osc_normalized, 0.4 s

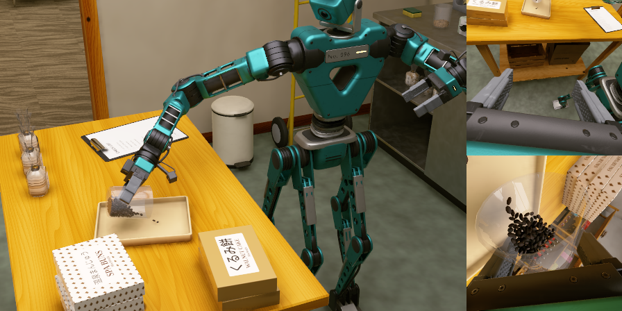R 304 -793 943, 58 -65 -49, 72 13 69, 87. L 432 19 1147, -24 -79 -57, -96 29 0, 94. Camera 1775 -1042 1867, -82 32 -47, 37 93 -1

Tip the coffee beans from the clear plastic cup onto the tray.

[0.003, -0.035, 0.018, -0.074, 0.048, 0.050, -0.72, 0.000, 0.000, 0.000, 0.000, 0.000, 0.000, -1.00]
